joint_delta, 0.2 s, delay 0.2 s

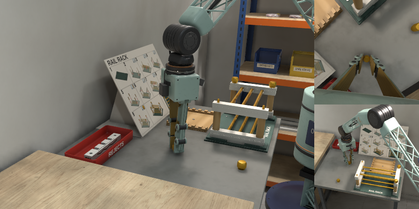R joints 14 47 85 0 48 13, 891 -211 828, -1 0 -100, 45 89 0, 26. Torso joints 14. Base. Camera 1700 452 1316, -69 -65 -32, -69 72 3

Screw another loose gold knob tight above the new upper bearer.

R500459518500520260488 B500500500
